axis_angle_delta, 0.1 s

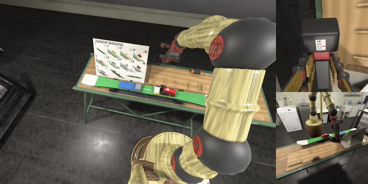R 702 65 194, 41 7 -91, -91 8 -41, 28. Base. Camera 40 202 870, 46 6 -89, 14 -99 0

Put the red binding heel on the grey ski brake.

position: -1.0 2.3 4.6; rotation: -0.82 -0.57 -0.09 0.8; gripper: 0.0
base: 0.0 0.0 0.0
